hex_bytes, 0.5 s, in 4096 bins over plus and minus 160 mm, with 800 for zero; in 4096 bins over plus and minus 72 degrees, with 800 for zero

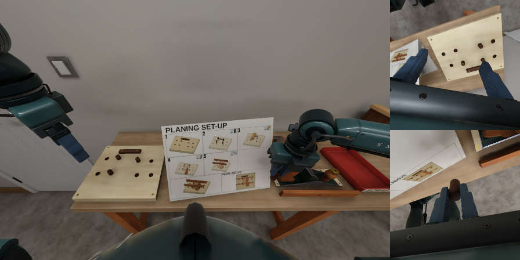R 282 400 239, 0 100 1, 99 0 -14, 17. L -282 222 195, 0 100 0, -86 0 50, 85. Base. Head 0 41. Camera 554, 0 66 75, 100 0 0

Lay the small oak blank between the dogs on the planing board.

800800800800800800FFC80080080080080080039F8007FE74D800800
